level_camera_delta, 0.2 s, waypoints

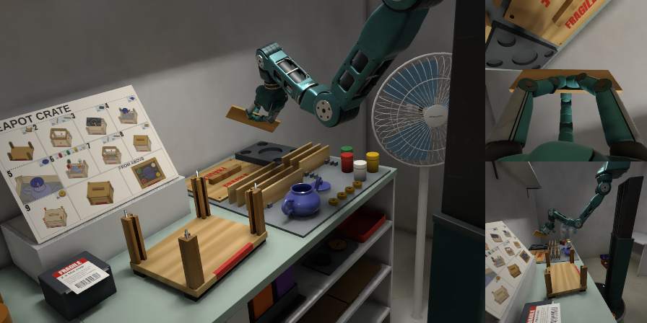R 0 398 1367, -46 67 58, -69 -68 26, 4, tips 0 -8 149, 7 4 149, -14 8 152. Base. Camera 619, -4 37 93, 99 11 0

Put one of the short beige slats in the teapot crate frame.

R510496490510473470496t500504498i494496496m513492492 B500500500
